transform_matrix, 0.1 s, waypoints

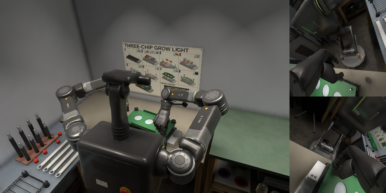R 400 -41 100, 0 0 -100, -99 13 0, 16, tips 15 24 125, 15 65 126, 6 44 64, -10 43 57, -22 41 52. L 381 221 174, 0 0 -100, 87 50 0, 20, tips 15 -23 124, 15 -71 125, 6 -44 74, -10 -40 66, -21 -39 60. Base. Camera -393 -325 896, 76 37 -54, 39 -92 -7
right matrix: -0.130 -0.991 -0.004 0.400 -0.991 0.130 0.001 -0.041 -0.001 0.004 -1.000 0.100; gripper: 0.016; thumb: 0.015 0.024 0.125; index: 0.015 0.065 0.126; middle: 0.006 0.044 0.064; ring: -0.010 0.043 0.057; little: -0.022 0.041 0.052
left matrix: -0.496 0.868 -0.002 0.381 0.868 0.496 -0.003 0.221 -0.001 -0.003 -1.000 0.174; gripper: 0.020; thumb: 0.015 -0.023 0.124; index: 0.015 -0.071 0.125; middle: 0.006 -0.044 0.074; ring: -0.010 -0.040 0.066; little: -0.021 -0.039 0.060
base: 0.000 0.000 0.000

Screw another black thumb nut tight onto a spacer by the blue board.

right matrix: 0.155 -0.988 -0.001 0.400 -0.988 -0.155 0.002 -0.040 -0.002 0.000 -1.000 0.101; gripper: 0.018; thumb: 0.015 0.022 0.124; index: 0.015 0.067 0.126; middle: 0.006 0.045 0.064; ring: -0.010 0.043 0.056; little: -0.022 0.042 0.052
left matrix: -0.505 0.863 -0.005 0.382 0.863 0.505 -0.003 0.221 0.000 -0.006 -1.000 0.174; gripper: 0.021; thumb: 0.015 -0.022 0.124; index: 0.015 -0.072 0.125; middle: 0.006 -0.044 0.073; ring: -0.010 -0.040 0.065
base: 0.001 0.000 0.000
